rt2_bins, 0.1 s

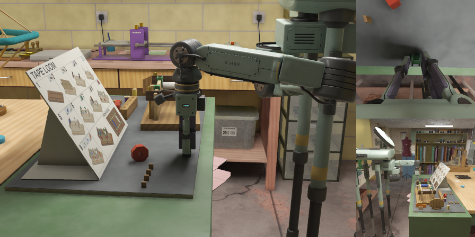R 482 244 903, 0 0 -100, 1 -100 0, 27. Base. Camera 400 1306 1306, 9 -95 -29, -100 -10 0

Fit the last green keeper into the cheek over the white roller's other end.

0 128 128 128 128 128 128 233 128 128 128
